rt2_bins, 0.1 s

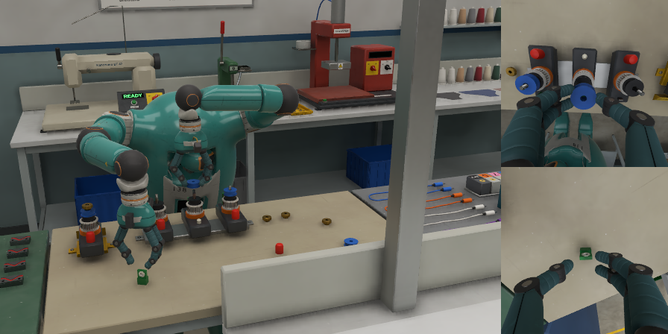R 692 -237 64, 0 0 -100, 47 88 0, 32, tips 0 -25 145, 12 24 147, -12 23 147. L 454 -57 156, 1 -1 -100, 0 -100 1, 29, tips 0 23 144, 12 -22 146, -12 -22 146. Base. Camera 1867 -319 688, -90 28 -33, 30 96 -1

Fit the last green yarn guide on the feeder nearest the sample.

0 128 128 121 128 128 127 190 128 128 128 128 128 128 128 128 128 128 128 126 129 129 128 226 128 128 128 128 128 128 128 128 128 128 128 128
